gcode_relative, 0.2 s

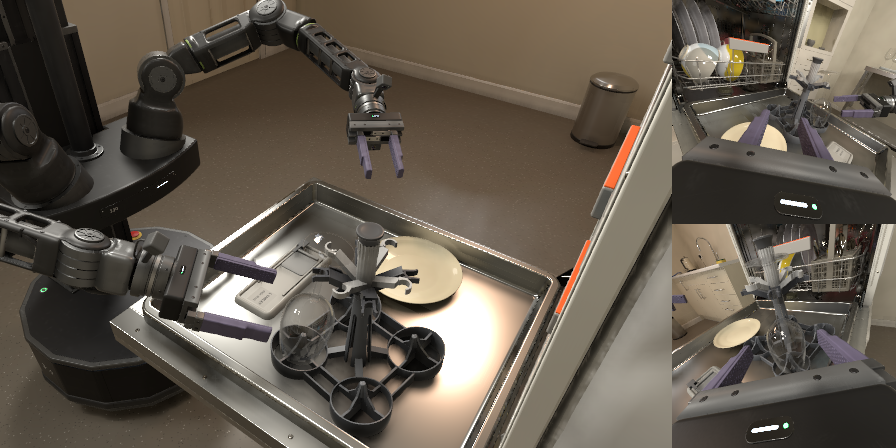R 724 -183 129, 76 56 -33, 59 -81 1, 110. L 721 174 192, 63 -73 -25, -75 -66 0, 50. Camera 1095 -576 688, -43 67 -60, 83 56 4

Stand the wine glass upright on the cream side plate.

T1 G91 G1 X7.0 Y5.6 Z-12.1 A0.9 B-0.8 C-0.9 S110.0
T2 G91 G1 X-5.9 Y20.8 Z5.1
